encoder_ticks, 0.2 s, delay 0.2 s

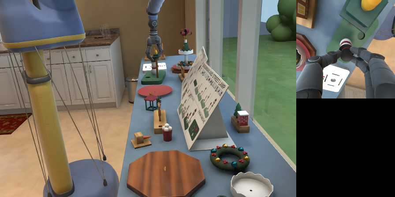R joints 89 12 -114 90 -65 0 -2, 738 58 163, -2 2 -100, -98 18 2, 21, tips 0 -22 175, 15 21 177, -15 21 178. Torso joints 916. Base. Camera -253 -1685 570, 43 83 -35, 87 -48 -8
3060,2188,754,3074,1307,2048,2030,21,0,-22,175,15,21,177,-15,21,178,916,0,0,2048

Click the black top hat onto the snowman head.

3057,2188,754,3073,1308,2047,2029,6,0,8,161,15,-3,168,-15,-6,167,915,0,0,2048
